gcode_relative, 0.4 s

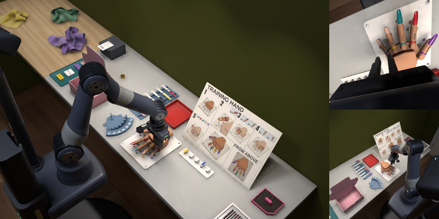R 416 -154 74, 0 0 -100, 4 100 0, 21. Base. Camera -288 -1006 1444, 46 52 -72, 75 -66 -1

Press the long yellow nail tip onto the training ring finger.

G91 G1 X74.3 Y-63.6 Z-1.5 A-0.1 B-0.2 C0.5 S21.0
